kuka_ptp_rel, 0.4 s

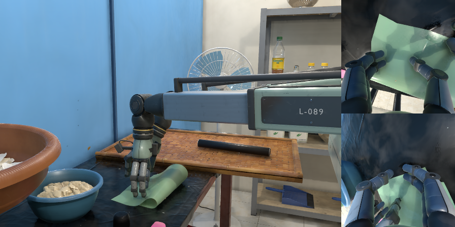R joints 0 81 178 25 -60 112, 732 -85 26, 37 36 -85, -42 -76 -50, 20, tips 0 -19 146, 12 18 146, -12 18 147. L joints -17 85 221 -4 -88 119, 655 0 26, -2 8 -100, 20 -98 -8, 52, tips 0 34 145, 12 -37 147, -12 -34 146. Torso joints 563. Camera 256 807 415, 35 -92 -18, -93 -36 0

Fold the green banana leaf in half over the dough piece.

R: GRIP(31.0)
R: SET_middle({middle_x 0.0, middle_y -1.8, middle_z 0.5})
L: PTP_REL {A1 -0.20, A2 -0.01, A3 1.2, A4 0.03, A5 -0.30, A6 2.35}
L: GRIP(51.6)
